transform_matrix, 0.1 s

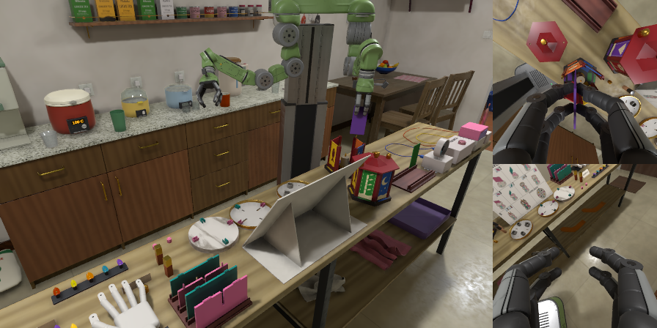R 291 -610 284, 70 -6 -71, -23 -96 -15, 45, tips 18 -30 147, 18 30 147, -18 30 147, -18 -30 147. L 530 37 282, 1 0 -100, 91 -41 1, 0, tips 18 7 146, 18 -7 147, -18 -6 147, -18 7 146. Base. Camera 1762 -649 709, -88 13 -46, 15 99 0
right matrix: 0.673 -0.229 0.704 0.291 -0.268 -0.962 -0.057 -0.610 0.690 -0.150 -0.708 0.284; gripper: 0.045; thumb: 0.018 -0.030 0.147; index: 0.018 0.030 0.147; middle: -0.018 0.030 0.147; ring: -0.018 -0.030 0.147
left matrix: 0.409 0.912 0.012 0.530 0.913 -0.409 0.005 0.037 0.009 0.009 -1.000 0.282; gripper: 0.000; thumb: 0.018 0.007 0.146; index: 0.018 -0.007 0.147; middle: -0.018 -0.006 0.147; ring: -0.018 0.007 0.146
base: 0.000 0.000 0.000

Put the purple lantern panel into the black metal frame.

right matrix: 0.672 -0.229 0.704 0.290 -0.268 -0.962 -0.057 -0.610 0.691 -0.150 -0.707 0.284; thumb: 0.018 -0.031 0.147; index: 0.018 0.031 0.147; middle: -0.018 0.031 0.147; ring: -0.018 -0.031 0.147
left matrix: 0.427 0.904 0.013 0.503 0.903 -0.428 0.030 0.024 0.033 -0.001 -0.999 0.281; thumb: 0.018 -0.007 0.139; index: 0.018 0.014 0.136; middle: -0.018 0.014 0.136; ring: -0.018 -0.010 0.136
